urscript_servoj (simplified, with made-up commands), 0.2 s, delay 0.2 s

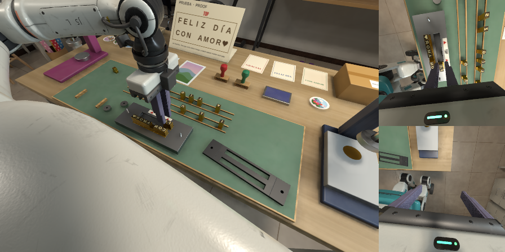R joints 169 70 -124 118 -49 115 -131, 270 -336 1039, 0 0 -100, 0 -100 0, 128. L joints 100 71 -91 131 -82 94 -23, 333 277 830, 1 0 -100, 99 12 0, 19. Torso joints 218. Base. Head 35 53. Camera 130 43 1179, 49 35 -80, 58 -82 0
right: servoj([2.9489, 1.2246, -2.1728, 2.0519, -0.8503, 2.0087, -2.2865])
right: rq_move(0)
left: servoj([1.7525, 1.2416, -1.5931, 2.2900, -1.4301, 1.6389, -0.3944])
left: rq_move(217)
set_torso([0.218])
set_base([0.000, 0.000, 0.0000])
set_head([0.6126, 0.9246])

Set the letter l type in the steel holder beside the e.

right: servoj([2.9503, 1.2197, -2.1709, 2.0450, -0.8466, 2.0119, -2.2880])
left: servoj([1.7801, 1.0359, -1.6297, 1.9914, -1.4245, 1.6336, -0.4913])
left: rq_move(195)
set_torso([0.215])
